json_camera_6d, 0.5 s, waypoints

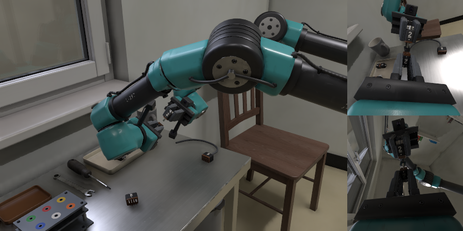R -8 -6 954, -45 14 -88, 73 63 -28, 15. L -57 42 933, 46 -14 88, 73 63 -28, 15. Camera 1313, -3 -91 -41
{"right": {"position": [-0.008, -0.006, 0.954], "rotation": [-0.513, 0.767, 0.384, 0.729, 0.626, -0.277], "gripper": 0.015}, "left": {"position": [-0.057, 0.042, 0.933], "rotation": [0.509, -0.767, -0.391, 0.726, 0.627, -0.284], "gripper": 0.015}}

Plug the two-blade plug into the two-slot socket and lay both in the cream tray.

{"right": {"position": [-0.014, 0.001, 0.953], "rotation": [-0.513, 0.768, 0.384, 0.729, 0.626, -0.278], "gripper": 0.000}, "left": {"position": [-0.051, 0.035, 0.935], "rotation": [0.516, -0.762, -0.391, 0.718, 0.634, -0.288], "gripper": 0.000}}
